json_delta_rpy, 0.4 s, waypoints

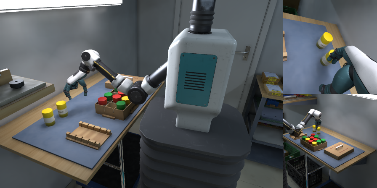R 577 -169 128, -2 1 -100, 77 64 -1, 64, tips 15 7 124, 24 86 125, 6 86 125, -10 40 66, -21 39 59. Base. Camera -1 591 603, 24 -85 -46, -96 -28 1

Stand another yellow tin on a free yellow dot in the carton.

{"arm": {"position": {"x": 83.4, "y": 46.1, "z": -16.1}, "rotation": {"roll": -0.4, "pitch": -0.7, "yaw": -2.5}, "thumb": {"thumb_x": 0.0, "thumb_y": 0.1, "thumb_z": 0.0}, "index": {"index_x": 0.0, "index_y": 1.0, "index_z": -0.1}, "middle": {"middle_x": -0.1, "middle_y": 0.7, "middle_z": 0.0}, "ring": {"ring_x": 0.0, "ring_y": 0.0, "ring_z": 0.2}, "little": {"little_x": 0.2, "little_y": 0.1, "little_z": -0.8}}}
